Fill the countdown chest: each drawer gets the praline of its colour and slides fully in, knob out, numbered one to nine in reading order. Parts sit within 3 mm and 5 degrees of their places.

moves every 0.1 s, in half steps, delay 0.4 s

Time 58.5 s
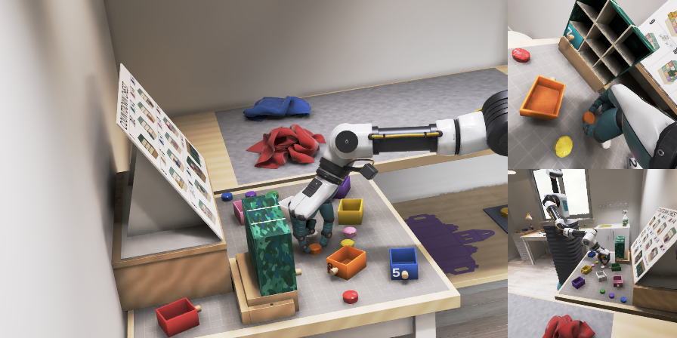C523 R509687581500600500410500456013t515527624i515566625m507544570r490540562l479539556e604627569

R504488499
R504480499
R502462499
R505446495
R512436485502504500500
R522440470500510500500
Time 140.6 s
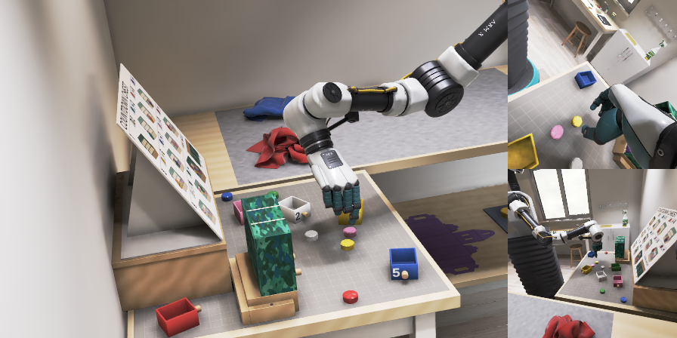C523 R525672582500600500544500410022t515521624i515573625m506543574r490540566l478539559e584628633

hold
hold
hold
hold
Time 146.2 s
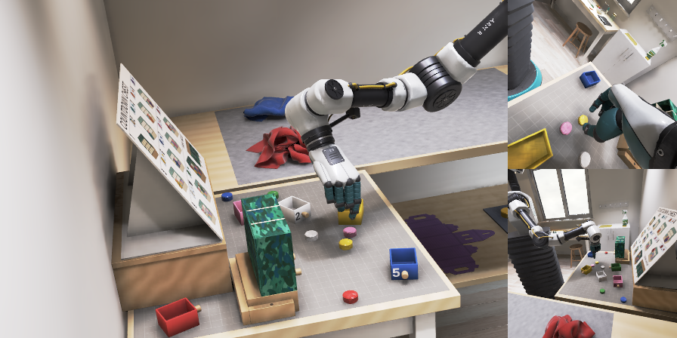C523 R527672587500600500544500410016t515525624i515568626m507543574r490540566l479539559e585627639

R501496496
hold
R502496499
hold
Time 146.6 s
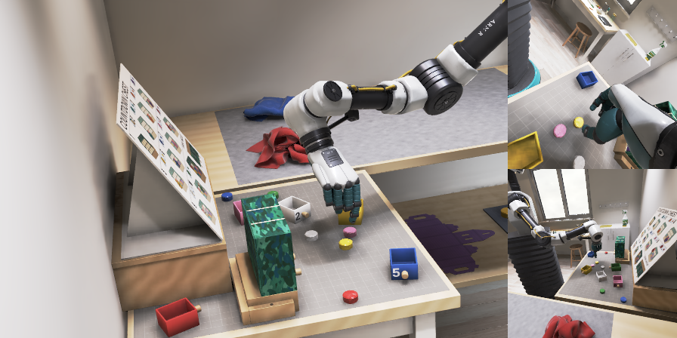C523 R526672584500600500544500410021t515521624i515572626m507543574r490540566l479539559e584627636

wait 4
R502510500
R502526499
R502544499500498500500
R500554498
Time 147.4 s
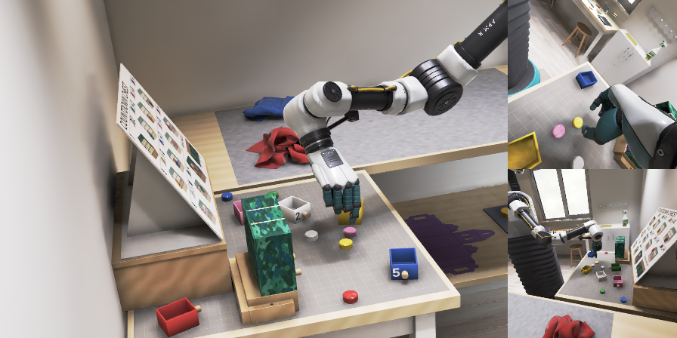C523 R526672584500600500544500410022t515521624i515572626m507543574r490540566l479539559e584627635

R500550498
R502538499
R502522500500500502500
R502512500
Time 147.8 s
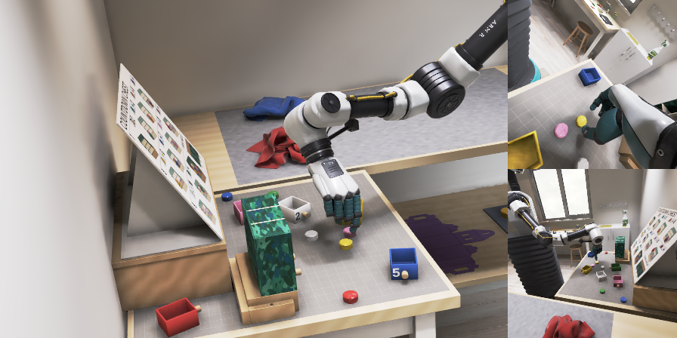C523 R525681584500600500545500411022t515521624i515572626m507543574r490540566l479539559e585628632

R504504501
hold
hold
Rt501506500i500494500
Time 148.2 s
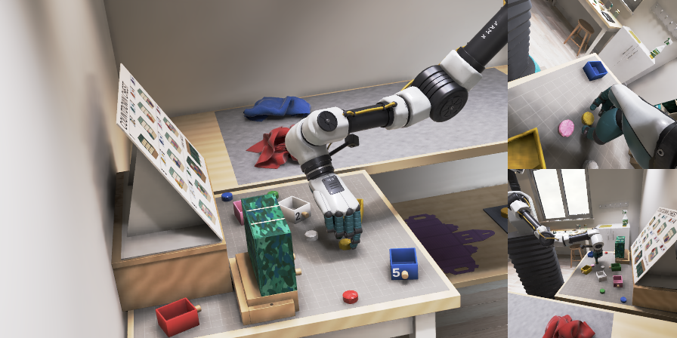C523 R525687584500600500545500411022t515521624i515572626m507543574r490540566l479539559e585629629

hold
Rt500506500i500494500
Rt500505500i500495500
Rt500501499i500497499
Rt500503499i500494498m500500498r500500499l500501499
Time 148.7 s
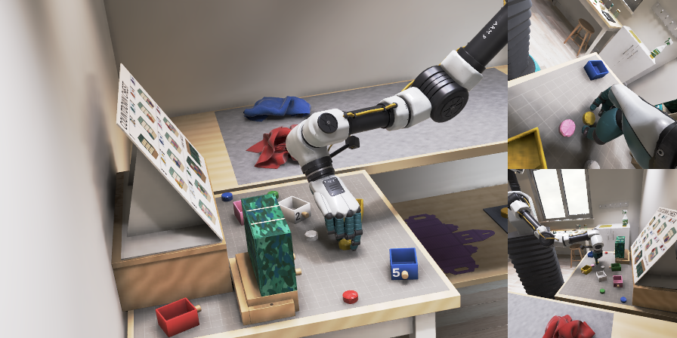C523 R525688583500600500545500411016t515525624i515568626m507543574r490540566l479539559e586629629

Rm500500497r500500497l501501498
Rt501506499m500500497l501500497
Rm500500497r500500497l500500498
Rm500500497r500501498l500500498
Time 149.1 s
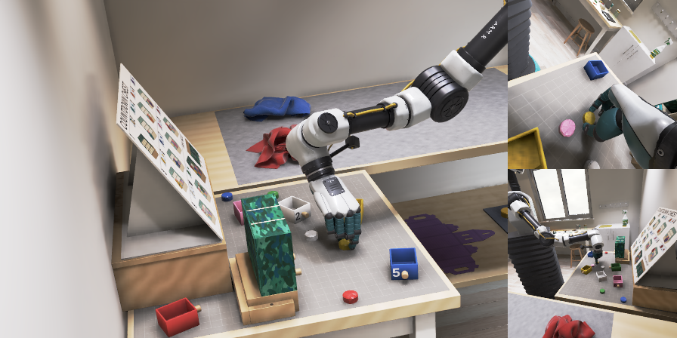C523 R525688583500600500545500411014t515526624i515565625m507543573r490540565l478539559e586629629

hold
hold
R502488499
R502476499
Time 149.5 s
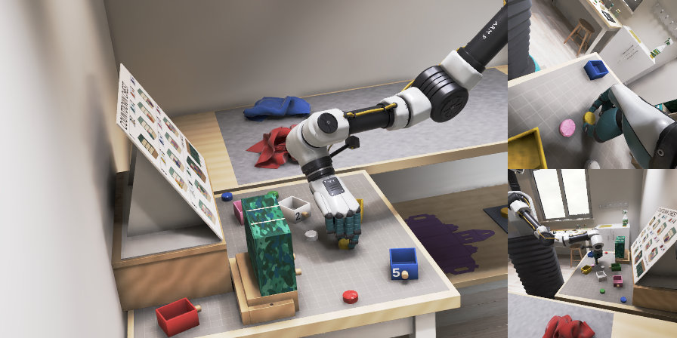C523 R525688583500600500545500411013t515526624i515565625m507544569r491541562l479540556e586629629

R501456502
R504438507500502500500
R508434525
R513442547500504500500
R518460575500506500500
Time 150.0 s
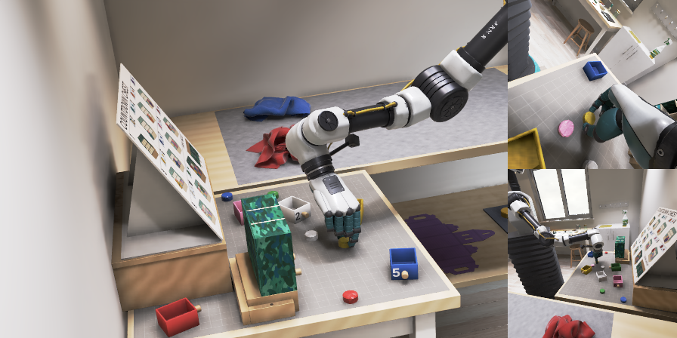C523 R525685583500600500545500411013t515526624i515565625m507543569r491541561l479540555e585629631

R522478592500508498500
R525488599500506498500
R524490595500506500500
R519492571500506500500
